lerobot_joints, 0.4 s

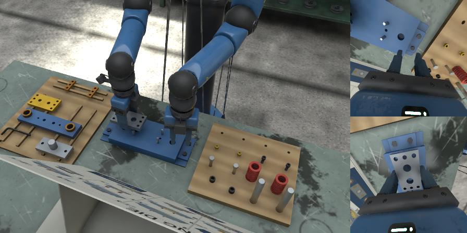R joints -9 9 87 0 -96 -74, 489 -155 62, 0 0 -100, -99 14 0, 58. L joints -22 22 70 -1 -91 28, 543 34 71, 3 0 -100, -10 99 0, 34. Torso joints 845. Base. Camera 1111 138 842, -64 -14 -75, -22 98 1
{"right_j1.pos": -8.6, "right_j2.pos": 9.0, "right_j3.pos": 87.4, "right_j4.pos": -0.1, "right_j5.pos": -96.5, "right_j6.pos": -73.5, "right_grip.pos": 62, "left_j1.pos": -21.9, "left_j2.pos": 22.1, "left_j3.pos": 70.4, "left_j4.pos": -1.0, "left_j5.pos": -90.8, "left_j6.pos": 27.9, "left_grip.pos": 37, "t1.pos": 845.0, "forward.pos": 0.0, "left.pos": 0.0, "turn_left.pos": 0.0}

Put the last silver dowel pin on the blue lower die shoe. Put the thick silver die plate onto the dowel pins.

{"right_j1.pos": -16.2, "right_j2.pos": 13.0, "right_j3.pos": 82.1, "right_j4.pos": 0.1, "right_j5.pos": -94.9, "right_j6.pos": -65.9, "right_grip.pos": 51, "left_j1.pos": -13.0, "left_j2.pos": 25.5, "left_j3.pos": 65.5, "left_j4.pos": -2.5, "left_j5.pos": -87.1, "left_j6.pos": 33.1, "left_grip.pos": 37, "t1.pos": 845.2, "forward.pos": -0.1, "left.pos": 0.0, "turn_left.pos": 0.0}
